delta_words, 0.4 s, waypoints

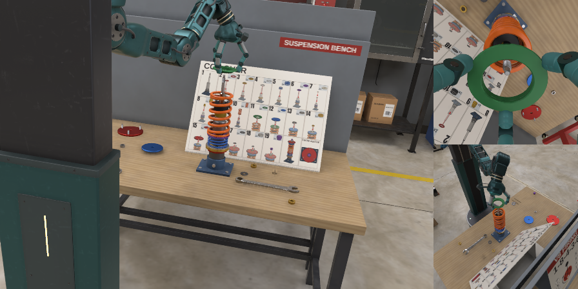R 57 293 1467, 0 100 0, -100 0 -7, 81, tips 0 -47 152, 44 25 152, -43 25 152. Base. Camera 692, 3 37 93, 100 -9 0

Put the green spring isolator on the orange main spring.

R left 2 down 27 ccw 1 close 14t500513498i481492497m519492497 B500500500
